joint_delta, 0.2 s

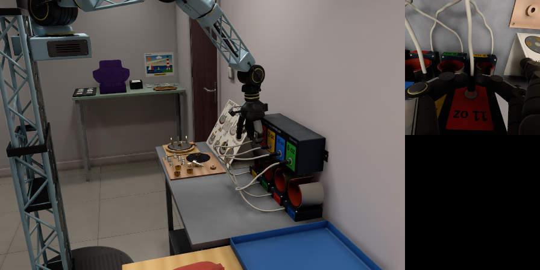R joints 45 78 32 78 -56 36 -74, 765 -313 179, 7 0 -100, 9 100 0, 9, tips 0 -18 159, 30 95 176, 0 14 162, -30 95 176. Torso joints 908. Camera 98 -1534 668, 32 89 -32, 94 -35 -2

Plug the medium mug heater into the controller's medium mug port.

R502496499507501499502503t500498500i500500500m500502500r500500500
